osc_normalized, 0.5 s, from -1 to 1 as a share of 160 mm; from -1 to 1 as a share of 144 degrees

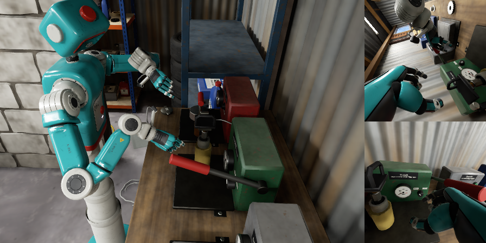R 362 -137 206, 45 54 -72, 80 -59 6, 21, tips 10 10 82, 10 52 83, 4 28 49, -7 27 43, -14 26 39. L 339 -15 309, 78 -3 -62, -11 98 -17, 29, tips 10 -4 82, 10 -58 83, 4 -29 49, -7 -27 44, -14 -25 39. Camera 399 -758 720, -3 82 -57, 100 4 1

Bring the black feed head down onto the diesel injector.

[0.000, 0.000, 0.000, 0.000, 0.000, 0.000, 0.36, 0.000, 0.000, 0.000, 0.000, 0.000, 0.000, 0.000, 0.000, 0.000, 0.000, 0.000, 0.000, 0.000, 0.000, 0.000, -0.006, 0.003, 0.005, 0.000, 0.000, 0.000, 0.07, 0.000, 0.000, 0.000, 0.000, 0.000, 0.000, 0.000, 0.000, 0.000, 0.000, 0.000, 0.000, 0.000, 0.000, 0.000]
